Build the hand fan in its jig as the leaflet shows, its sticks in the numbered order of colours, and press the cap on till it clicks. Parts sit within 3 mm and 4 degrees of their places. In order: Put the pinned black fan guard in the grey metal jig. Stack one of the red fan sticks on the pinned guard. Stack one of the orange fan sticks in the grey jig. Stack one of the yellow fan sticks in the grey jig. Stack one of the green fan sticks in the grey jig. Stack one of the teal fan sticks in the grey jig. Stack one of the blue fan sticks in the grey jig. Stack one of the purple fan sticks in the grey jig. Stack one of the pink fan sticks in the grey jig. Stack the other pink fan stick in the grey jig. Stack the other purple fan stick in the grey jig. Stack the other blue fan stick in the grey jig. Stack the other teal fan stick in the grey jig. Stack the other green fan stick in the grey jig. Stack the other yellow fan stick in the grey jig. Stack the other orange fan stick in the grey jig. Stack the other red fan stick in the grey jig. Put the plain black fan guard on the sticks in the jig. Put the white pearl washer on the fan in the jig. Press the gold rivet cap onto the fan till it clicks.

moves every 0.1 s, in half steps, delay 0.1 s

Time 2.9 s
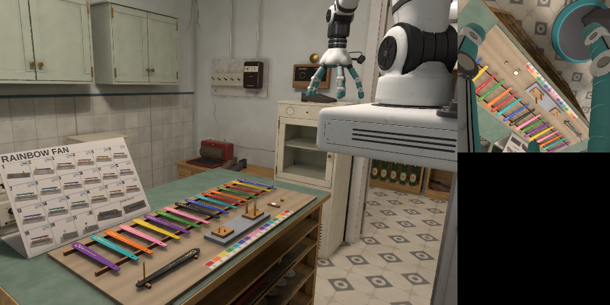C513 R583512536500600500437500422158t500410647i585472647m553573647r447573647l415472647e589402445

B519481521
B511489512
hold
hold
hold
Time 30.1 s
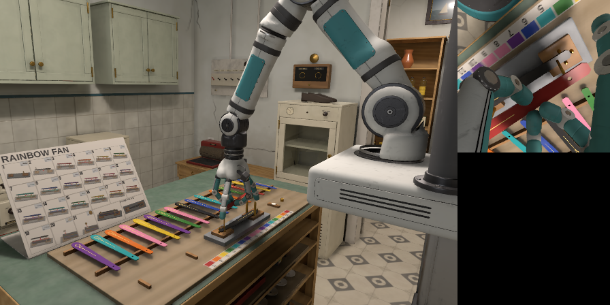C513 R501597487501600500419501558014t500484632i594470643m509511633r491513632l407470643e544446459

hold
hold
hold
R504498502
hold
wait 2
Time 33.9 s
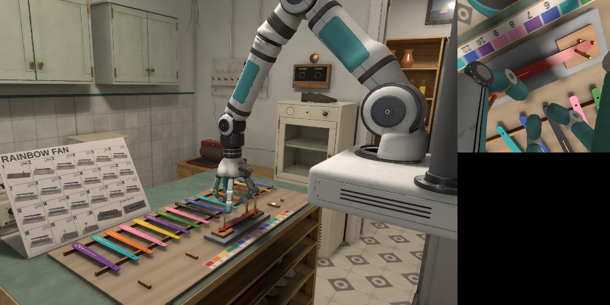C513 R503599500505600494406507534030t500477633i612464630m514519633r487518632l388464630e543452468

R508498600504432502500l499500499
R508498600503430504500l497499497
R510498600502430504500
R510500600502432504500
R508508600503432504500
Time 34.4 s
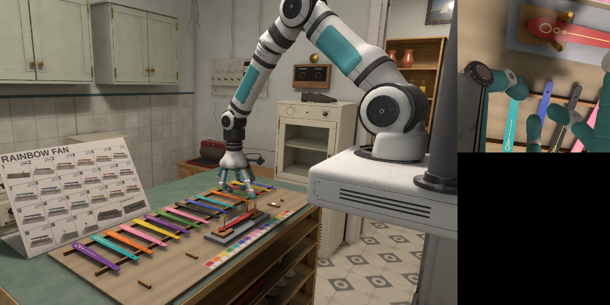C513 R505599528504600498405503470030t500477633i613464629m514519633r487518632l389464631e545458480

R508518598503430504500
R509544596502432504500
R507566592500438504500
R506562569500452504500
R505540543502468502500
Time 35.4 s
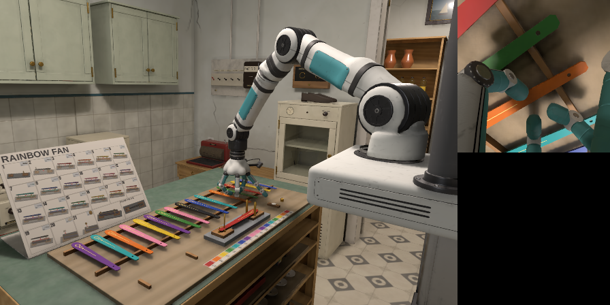C513 R506614555500600500443500418030t500477633i613464629m514519633r487518632l389464631e545478496

hold
hold
R500498498
hold
R500498498
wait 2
R502512496t500502500m499498499r501499500l498500498
R504524497t500505500m497496499r502496500
R502522496m497496500
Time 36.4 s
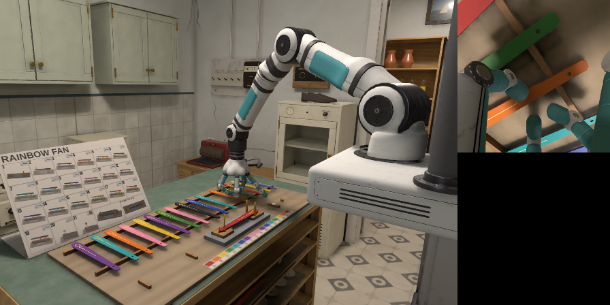C513 R506616555500600500442500418028t500478633i613464629m513518633r487518632l389464631e545479497

R502512498t500505500m497496500r503496500l498499498
Rt500505500m497496500r503496500
Rt500504500m497496500r503496500
Rt500501499m499499499r501499499
Rt500502497i497501503m499498497r501498497l502501502
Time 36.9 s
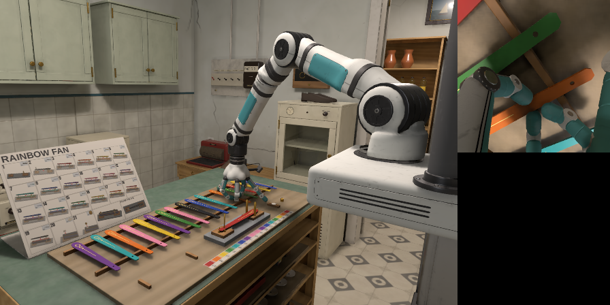C513 R506618554500600500442500418015t500484633i613464629m509513633r491513633l389464631e544480497

Ri494502505m499498498r501499498l505502504
Rt500504498i492502506m499497499r501498499l506502505
R500496500i494502505l506502505
R500490498t500503499i494502505r501497499l506502505
R502478498i494502504l506502504
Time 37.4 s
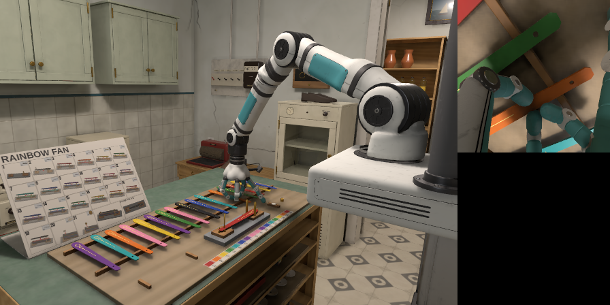C513 R506618555500600500442500418015t500485632i605466636m509513632r491513632l395466636e544480497

R502464496500502500500l502500501
R500440480500514500500
R497420457500528500500i495501503l503501502
R497420427500546500500i494502503
R496432403498564500500
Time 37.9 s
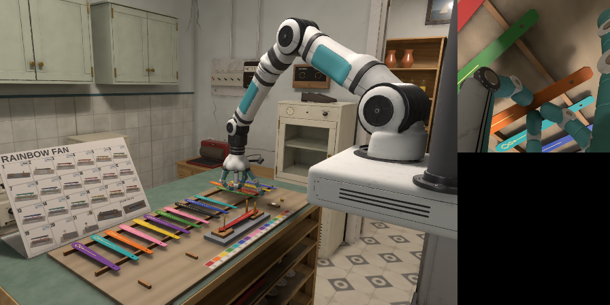C513 R506604548500600501431500428014t500485632i597468641m509512632r491513632l400467640e547465488

R493458390498572500500
R493484390498574500500
R495498391498574500500
R495498391500574500500
R495498391500572500500
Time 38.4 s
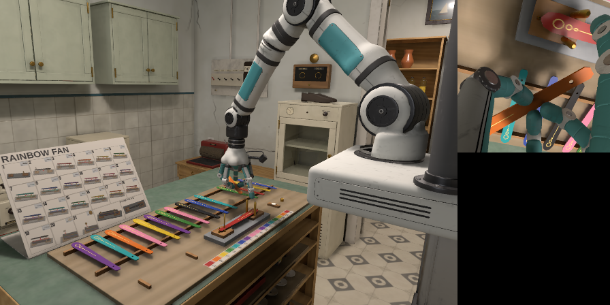C513 R504597519500600501401500487014t500485632i593470643m509512632r491513632l402468641e547452473

R495498391498572500500
R495498395498572500500
R496498401498568500500
R497500425498552502500
R500502452500534502500
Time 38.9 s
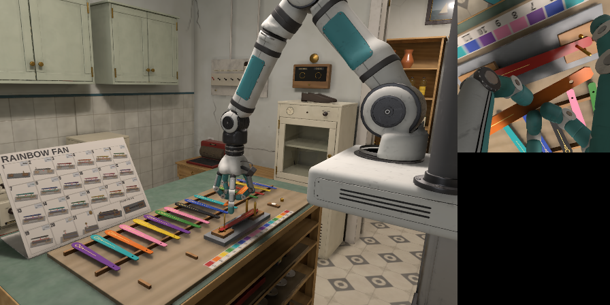C513 R502597491501600500413500549014t500485632i593470643m509512632r491513632l402468641e545446460

R501502478500516500500
R501500494498506500500
Rr500497499
hold
R504498500
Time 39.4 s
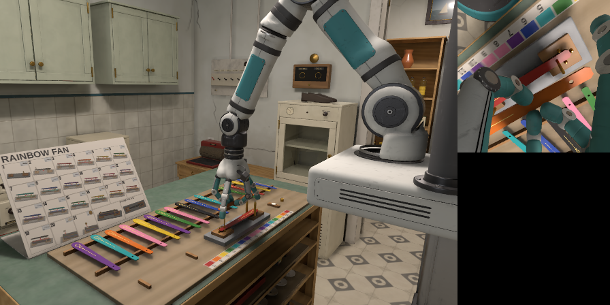C513 R501597487500600500419500559014t500485633i593470643m509512632r491512632l402468641e544446459

hold
R504498500
R506500503
hold
hold
hold
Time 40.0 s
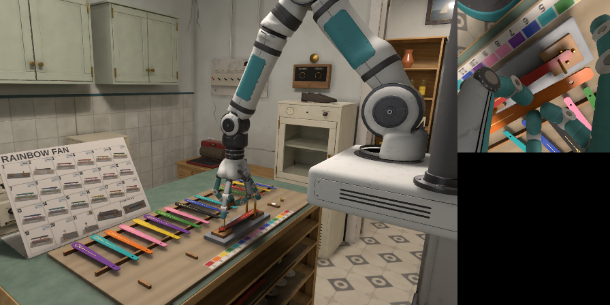C513 R502597487500600500419500559014t500485633i593470643m509512632r491512632l402468641e544446459

R502506500500496498500
R502516500498494496500
R504518500
R504514500
R504512500
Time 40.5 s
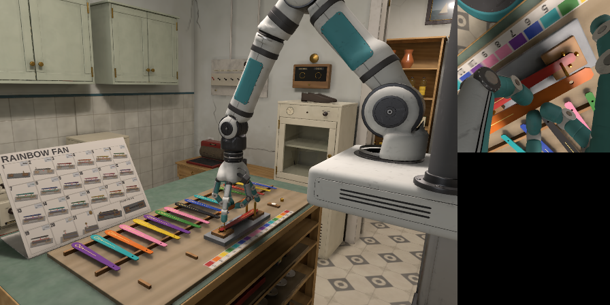C513 R502601487502600499418502557014t500485633i593470643m509512632r491512632l402468641e542449461

R502514498m501497498r499497498
R502522500
R502530500
R504536500
R502538500
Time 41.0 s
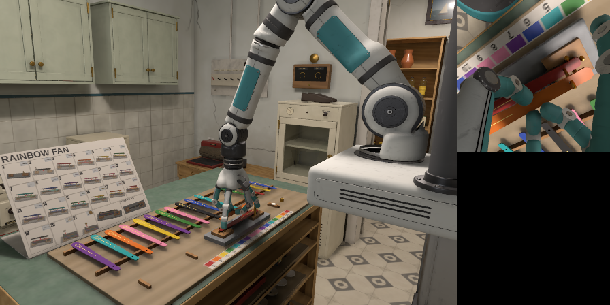C513 R502607487502600499418502557014t500484633i593470643m509512632r491512632l403468641e537453464

R504530500
R502518500
R502506500
hold
hold
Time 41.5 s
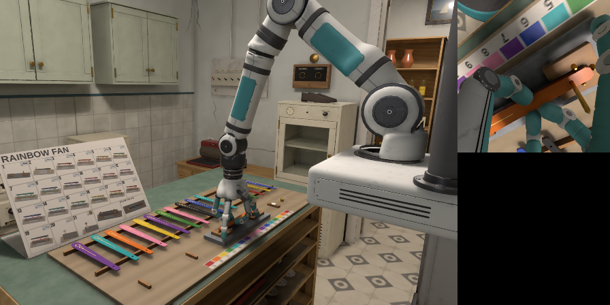C513 R502613487502600499418502557014t500484633i593470643m509512632r491512632l403468641e535457465

Rt500502499m500499500r500499500
R504500500t500499500m500499500r500499500
Rm500501500r500501500
Rm501501500r499501500
Rt500498500
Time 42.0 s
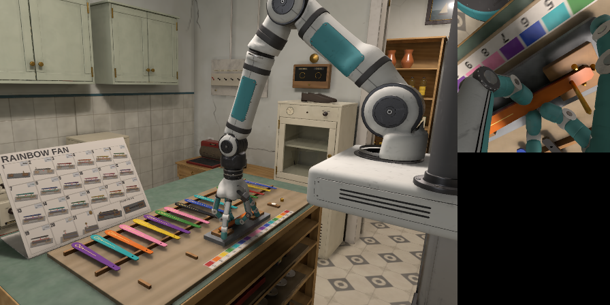C513 R502613487502600499418502557016t500484633i593470643m509513632r491513632l403468641e535457465

R502494500m502501500r498501500
R502482500t500495500i501500499m504505500r496505500l499500499
R502464500t500494500i510497494m504506500r496506500l492497494
R502444500i512496493r497504501l489497492
R500432500500498500500t500498500i515495490m501502501l489497491
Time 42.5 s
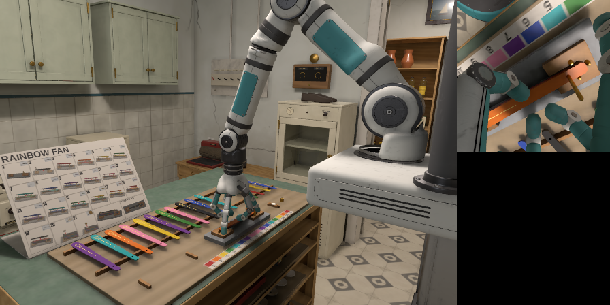C513 R502606487502600499418502557029t500477633i601468639m513518632r487518632l397466637e539452463

R488448499500488500500i511496492l492498493
R470474494500472500500i507497494l494498495
R445492491500454500500i504499497
R425498489500438502500
R417500486500430502500i502500498
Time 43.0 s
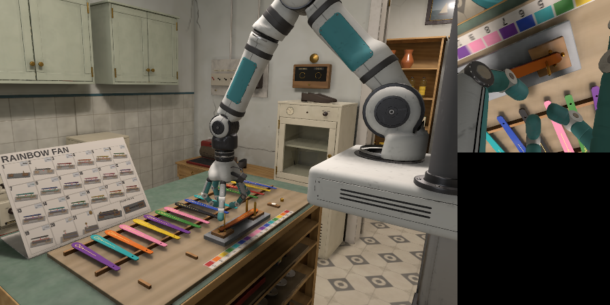C513 R490599485502600500404502527030t500477633i612464630m514519633r486518633l387463629e538451458

R415498486500428502500
R417498486500428502500
R417500486500428502500
R417506486498428502500
R415518488498428502500
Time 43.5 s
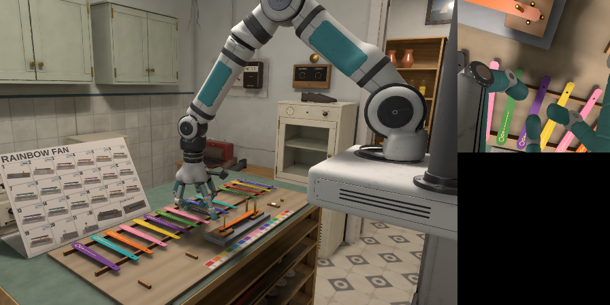C513 R467600481501600500408501460030t500477633i613464629m514519633r486518633l387463629e527459456

R417544488500428502500
R425564487500434502500
R445560491500450502500
R464542494500468502500
R484518498500484502500
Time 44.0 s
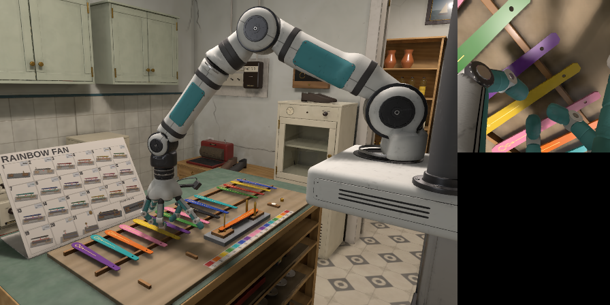C513 R449613479501600500441501419030t500477633i613464629m514519633r486518633l387463629e515476456

R498504500
hold
hold
R502512496t500502500m499498500r502499500
R503524494500500502500t500505500m497496500r503496500
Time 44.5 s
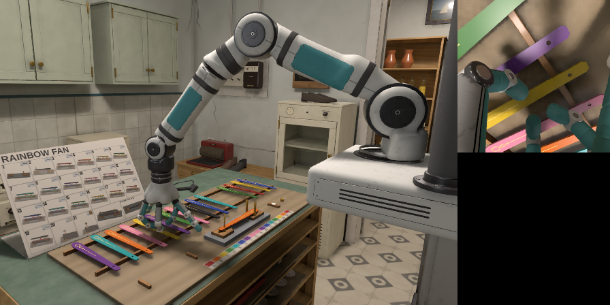C513 R448615478500600500442500418029t500477633i613464629m513518633r486518633l387463629e514478456

R504522497t500505500m497496500r503496500
R504510500t500505500m497496500r503496500
R504504500t500505500m497496500r503496500
Rt500501499m499499499r501499499
Rt500503498i496501504m498497498r502497498l502501502
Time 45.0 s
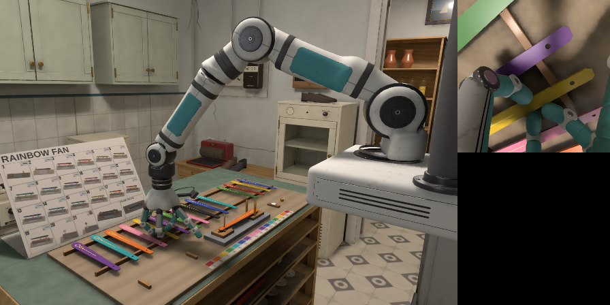C513 R448619478500600500443500418016t500484633i613464629m510513633r490513633l387463629e513479456

Rt500503497i494502505l506502505
R502498500t500503498l507502506
Ri494502505
R504496500i494502505l506502505
R504492500i494502505l506502505
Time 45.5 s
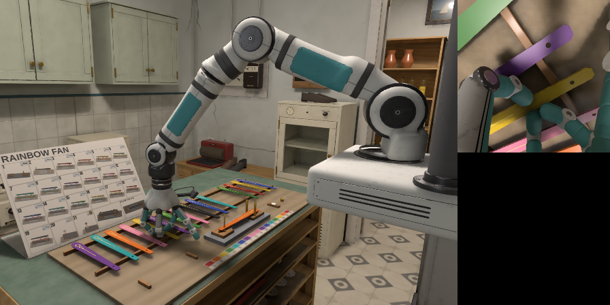C513 R448618478499600500443500418014t500485632i605466636m509512632r491513632l391465633e513479456

R504480500i494502504r501498499l506502505
R504464500500502500500i496501503l506502505
R516438502500514500500
R536420506500528500500i497501502l502500502
R559420511500548500500i499500500l500499500
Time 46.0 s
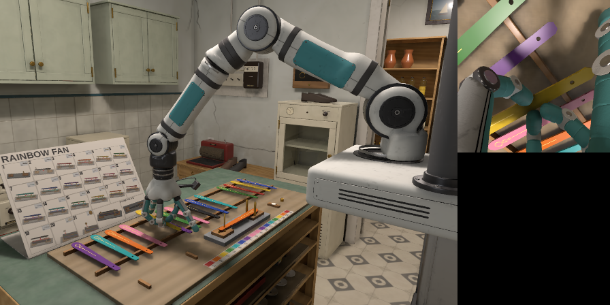C513 R451606478499600501434500425014t500485632i599468641m509512632r491512632l399468639e519469455

R579434513498564500500
R587460516498570500500i499500500
R589484517500572498500i497501502m500498499r500497499l499500499
R589498515500574498500
R589498515500574498500
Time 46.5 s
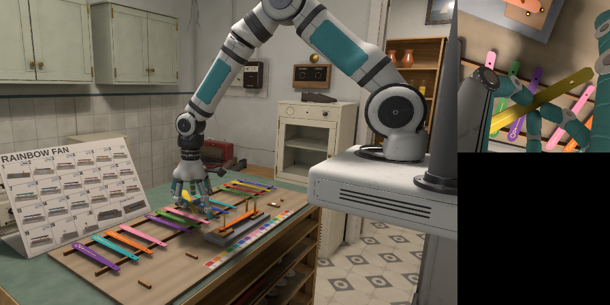C513 R474597482500600500402500480014t500484632i596469642m509512632r491512632l399467639e532454456

R589498515500574500500l502501501
R589498517500572500500
R587498516498572500500m500497499l504501502
R581498514498568498500l504501502
R563498510500550498500l504501502
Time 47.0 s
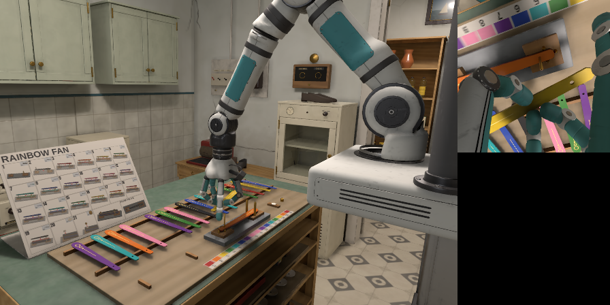C513 R497597486500600500411500546014t500484632i595469643m509512632r491512632l403468641e542448459

R541498507502532500500l504501502
R522500503500516500500
hold
hold
hold
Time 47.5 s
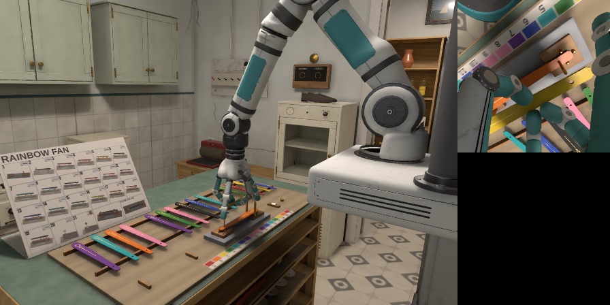C513 R502597487500600500419500559014t500484632i595469643m509512632r491512632l407469643e545446459

R502506502502498500500
R502514502502496500500
R502518502502498500500
R504516500
R504514500
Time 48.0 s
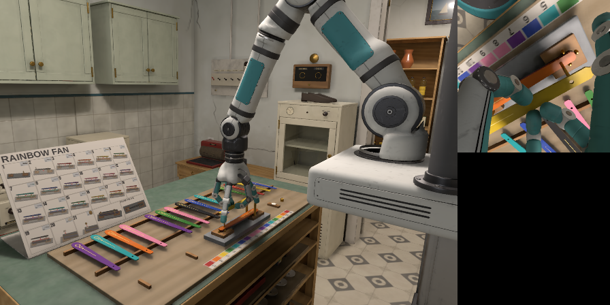C513 R502601487500600501418499557014t500484632i595469643m509512632r491512632l407469643e542448460

R502514500
R502520500
R504528498
R504534500
R502536500
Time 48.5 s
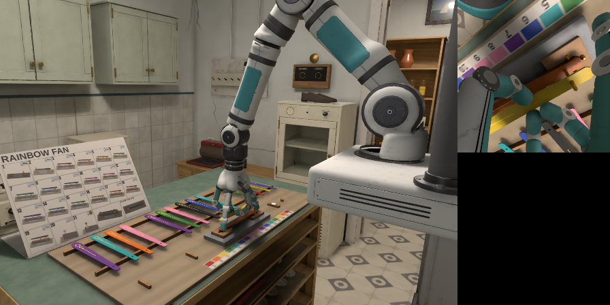C513 R502608487500600501418499557014t500484632i595469643m509512632r491512632l407469643e538453463

R502526500
R502516500
hold
hold
hold
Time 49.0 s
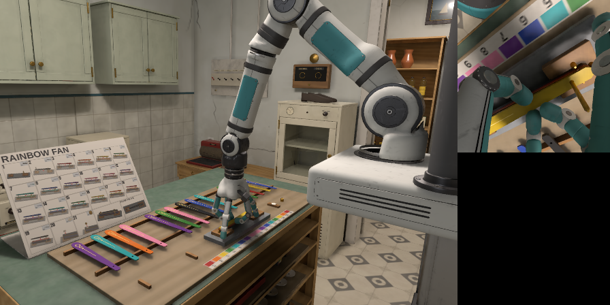C513 R502612487500600501418499557014t500484632i595469643m509512632r491512632l407469643e535456465

hold
R502500500t500501499m500499499r500498499
Rt500501500m500499500r500499500
R502500500t500499500m500501500r500501500
Rm501501500r499501500
Rt500498500m501502500r499502500
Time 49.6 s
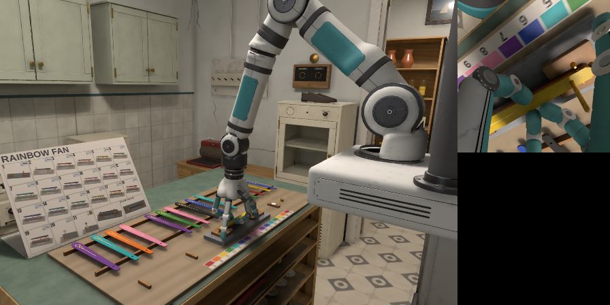C513 R502613487500600501418499558015t500483632i595469643m509512632r491512632l407469643e535456465

R504494500t500498500m502502500
R504480500t500495500i501500499m503504500r497505500l499500499
R502464500t500495500i509497494m504505500r496505500l490497494
R502446500i512496492l488496492
R500436500500498500500i512496491l488497492
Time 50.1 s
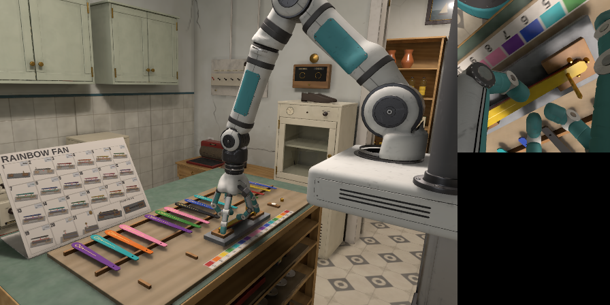C513 R502606487500600501418499557027t500478632i602467638m513517632r487518632l399467639e539451462

R489452505500486500500i509497493l492498494
R475476509500472500500l492498493
R454492517498454500500l494498496
R437498523498438500500i504499496
R429500524500430500500i504499496l498499499
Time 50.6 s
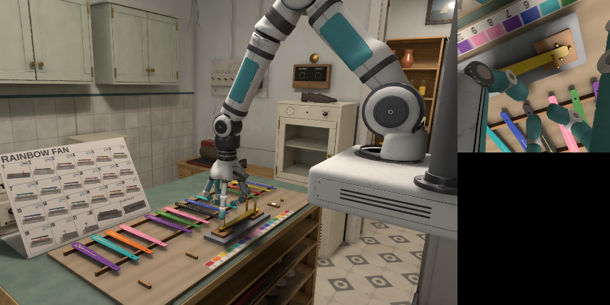C513 R492599490500600501404500527029t500477632i610464632m514518632r487518632l388464630e539451461

R427498523500428500500l499500499
R429498522500426500500
R429500524500426500500
R429506524500428500500
R433518520500428502500
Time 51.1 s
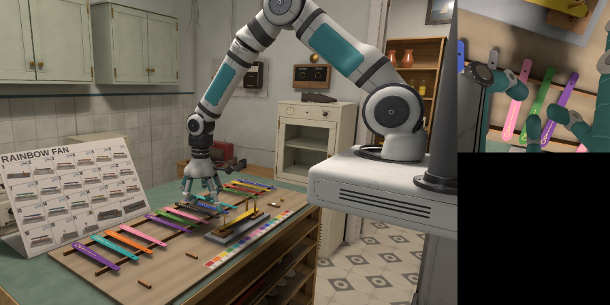C513 R472600497500600500408501460029t500477632i610465632m514518632r487518632l387464629e530460463

R446544510500430502500
R462564501500434500500
R478560495500450500500
R493540493500468502500
R500518496502484502500
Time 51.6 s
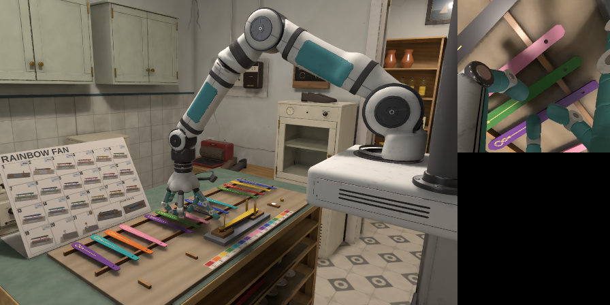C513 R462613497501600500440500420029t500477632i610465632m514518632r487518632l387464629e521473466

hold
hold
R502512498500500502500t500501500i503499497m499499500r501499500
R504524498t500505500m497496500r503496500
R504522500
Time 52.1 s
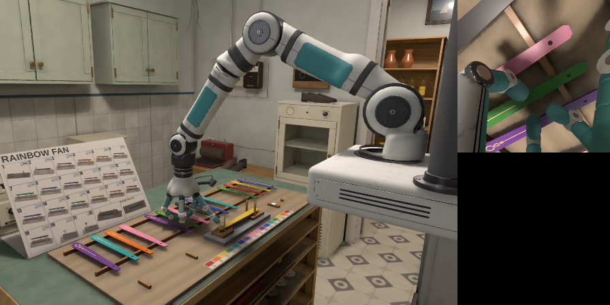C513 R462617497500600500442500418027t500479632i610465632m513517632r487517633l387464629e520475466

R504512500t500504500m497496500r503496500
Rt500504500m497496500r503496500
Rt500504500m497496500r503496500
Rt500502499i501499499m499499499r501498499l501500502
Rt500503498i498500502m498498498r502497498l505501504
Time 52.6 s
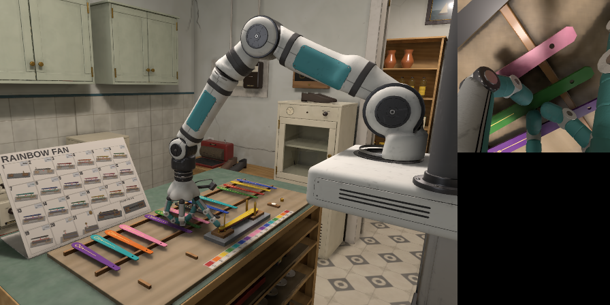C513 R462618497500600500442500418015t500484633i611464631m509513633r491513633l387464629e519476467

Ri495501504l506502505
Ri494502505m498497498l508502507
R504498498i494502505l506502505
R504494498t500504498i494502505l506502505
R502484500498500500500i494502505
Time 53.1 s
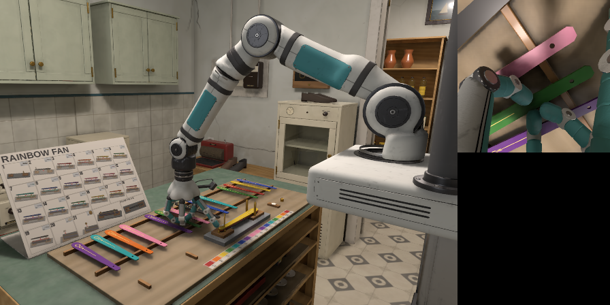C513 R462618497500600501442500418014t500484633i606465636m509512632r492512632l393465635e519476466

R504466500498502500500
R514440498498512500500t500503498i500501500m499499499r500498499
R527420493500526500500i502500498l500500499
R544418489500548500500r500497499l499500499
R560432487500564500500t500503497l501500500
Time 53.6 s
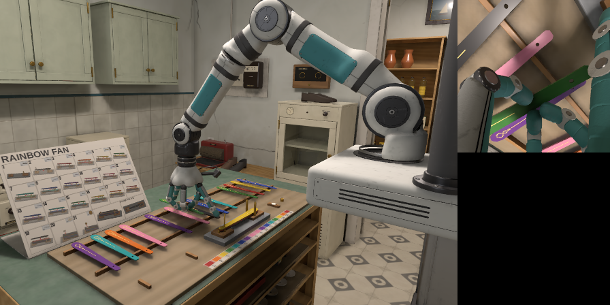C513 R467602495500600500427500432014t500484633i600468640m509512632r491512633l397467638e527463463

R566458486500572500500m499498499r501497498l505501503
R566482486498574500500t500504497i503499498l506502504
R566496486498574500500l506502504
R566498486500574500500l505502503
R566498484500572498500r500496498
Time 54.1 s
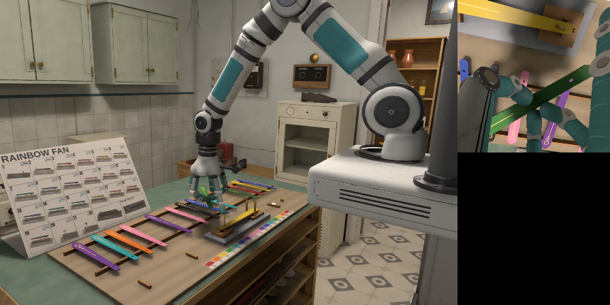C513 R484597491499600500400499494014t500484633i602467639m509512632r492513633l404469642e537452460

R568498484498572498500
R566498486500572500500
R560498487500568500500
R548502490500550498500
R531504494498532498500
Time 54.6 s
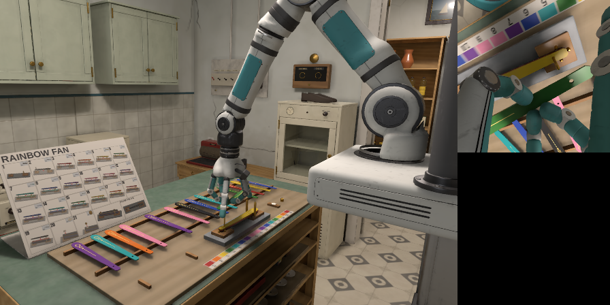C513 R500597487500600500415500552014t500484633i602467638m509512632r491512633l406469643e544447459

R514502498500516500500
R506498499m500498499
R504496498500500500500t500503498i501500499m501499500r499497499l498499499
Ri502499499l497499498
R502500502t500503497i502499498l497499498
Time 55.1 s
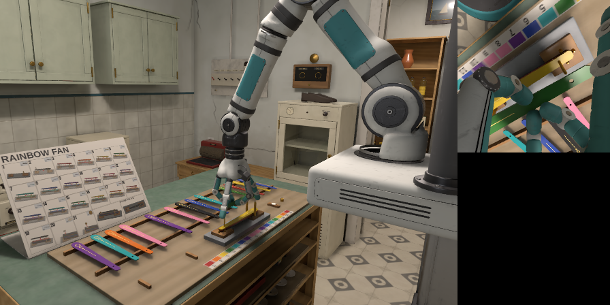C513 R502597487500600500419500558014t500484633i602467639m509512632r491512633l404469642e545446459

R502508502497500492500l497499498
R502516502494502485500
R502518502i498501501
R504514500498500498500
R504512498i497501502
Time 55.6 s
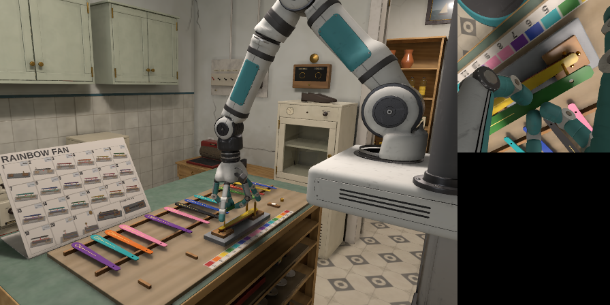C513 R502601487507600497420508559014t500484632i602467638m509512632r491512633l402468640e540450461

R504514500
R502520500
R502528500
R502532500
R504532500
